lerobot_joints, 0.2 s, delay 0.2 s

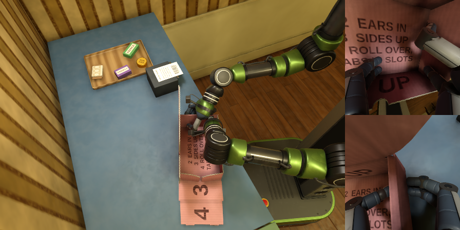R joints -5 -5 93 51 -54 74, 551 -106 17, 55 7 -83, -12 -98 -16, 17, tips 0 -18 128, 12 15 130, -12 16 129. L joints -16 7 85 57 -84 97, 472 -29 36, -5 -29 -96, -11 -95 29, 90, tips 0 55 147, 12 -52 148, -12 -52 149. Torso joints 639. Base. Camera 623 396 921, -1 -52 -86, -100 8 -3
{"right_j1.pos": -5.2, "right_j2.pos": -5.3, "right_j3.pos": 92.6, "right_j4.pos": 51.2, "right_j5.pos": -54.4, "right_j6.pos": 73.8, "right_grip.pos": 13, "right_thumb_x.pos": 0.0, "right_thumb_y.pos": -18.1, "right_thumb_z.pos": 128.3, "right_index_x.pos": 11.5, "right_index_y.pos": 15.1, "right_index_z.pos": 129.6, "right_middle_x.pos": -11.5, "right_middle_y.pos": 16.4, "right_middle_z.pos": 129.5, "left_j1.pos": -15.8, "left_j2.pos": 7.3, "left_j3.pos": 84.7, "left_j4.pos": 56.7, "left_j5.pos": -83.9, "left_j6.pos": 97.3, "left_grip.pos": 71, "left_thumb_x.pos": 0.0, "left_thumb_y.pos": 54.9, "left_thumb_z.pos": 146.7, "left_index_x.pos": 11.5, "left_index_y.pos": -51.5, "left_index_z.pos": 148.5, "left_middle_x.pos": -11.5, "left_middle_y.pos": -52.4, "left_middle_z.pos": 148.6, "t1.pos": 639.0, "forward.pos": 0.0, "left.pos": 0.0, "turn_left.pos": 0.0}

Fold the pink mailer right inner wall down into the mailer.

{"right_j1.pos": -5.2, "right_j2.pos": -5.1, "right_j3.pos": 92.6, "right_j4.pos": 51.1, "right_j5.pos": -54.7, "right_j6.pos": 74.0, "right_grip.pos": 12, "right_thumb_x.pos": 0.0, "right_thumb_y.pos": -16.3, "right_thumb_z.pos": 126.6, "right_index_x.pos": 11.5, "right_index_y.pos": 15.5, "right_index_z.pos": 129.6, "right_middle_x.pos": -11.5, "right_middle_y.pos": 15.9, "right_middle_z.pos": 129.5, "left_j1.pos": -14.5, "left_j2.pos": 7.5, "left_j3.pos": 80.9, "left_j4.pos": 59.3, "left_j5.pos": -83.8, "left_j6.pos": 93.4, "left_grip.pos": 100, "left_thumb_x.pos": 0.0, "left_thumb_y.pos": 73.5, "left_thumb_z.pos": 142.8, "left_index_x.pos": 11.5, "left_index_y.pos": -90.0, "left_index_z.pos": 135.9, "left_middle_x.pos": -11.5, "left_middle_y.pos": -88.8, "left_middle_z.pos": 137.6, "t1.pos": 637.8, "forward.pos": 0.1, "left.pos": 0.2, "turn_left.pos": 0.0}
